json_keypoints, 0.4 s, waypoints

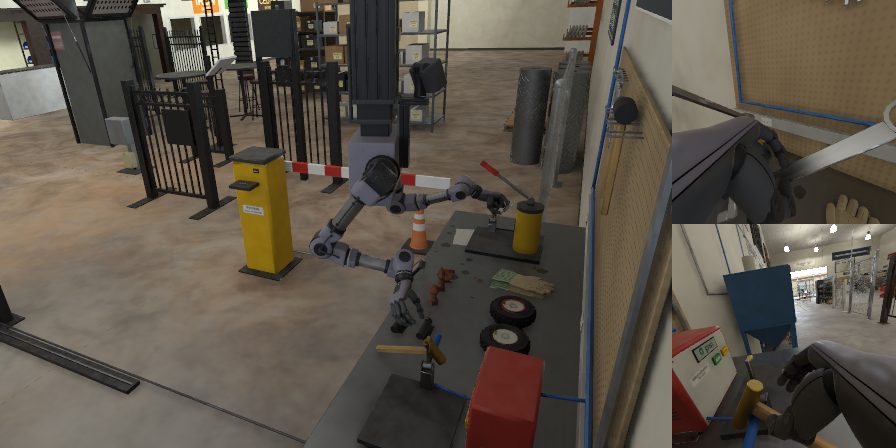R 191 -429 216, 56 -45 -70, -55 -83 9, 38, tips 15 20 125, 23 73 125, 5 74 125, -13 74 122, -34 74 109. L 527 332 292, 49 -43 -76, -80 -56 -20, 6, tips 14 -30 109, 22 -58 111, 5 -45 63, -12 -43 55, -28 -40 50. Base. Camera 267 -1780 1196, -22 88 -42, 97 22 -5
{"right": {"points": [124.2, -375.7, 300.4, 207.0, -405.0, 213.8, 175.4, -453.2, 219.2], "thumb": [15.2, 20.4, 124.5], "index": [22.8, 73.0, 125.3], "middle": [5.0, 73.7, 125.4], "ring": [-13.2, 73.7, 121.8], "little": [-33.7, 74.0, 109.3]}, "left": {"points": [468.8, 383.2, 384.0, 516.8, 325.0, 289.9, 537.4, 339.3, 295.0], "thumb": [14.3, -30.4, 109.0], "index": [21.8, -57.5, 110.7], "middle": [5.0, -44.6, 62.8], "ring": [-11.8, -42.9, 55.3], "little": [-27.7, -39.9, 50.5]}, "base": [0.0, 0.0, 0.000]}

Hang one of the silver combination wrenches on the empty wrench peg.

{"right": {"points": [124.3, -392.3, 246.2, 198.6, -420.5, 151.7, 164.8, -467.1, 156.7], "thumb": [15.3, 20.5, 124.5], "index": [22.9, 72.7, 125.3], "middle": [5.0, 73.8, 125.3], "ring": [-13.5, 72.9, 121.7], "little": [-33.9, 73.9, 109.9]}, "left": {"points": [469.1, 383.2, 384.7, 519.4, 326.5, 291.1, 535.5, 337.7, 295.2], "thumb": [16.9, -42.0, 102.4], "index": [20.7, -50.7, 107.6], "middle": [5.0, -44.6, 62.7], "ring": [-11.7, -43.0, 55.2], "little": [-27.5, -39.9, 50.4]}}
